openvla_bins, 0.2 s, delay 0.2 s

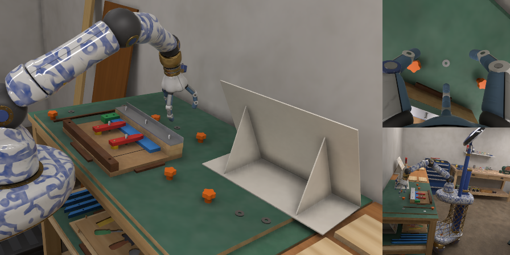R -48 -71 1431, 10 79 61, 62 43 -66, 106, tips 0 -64 147, 51 29 147, -52 30 147. Base. Camera 593, 8 -92 -39

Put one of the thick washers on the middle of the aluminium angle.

128 129 129 110 146 151 137 128 132 128 123 125 124 133 125 127 128 128 128
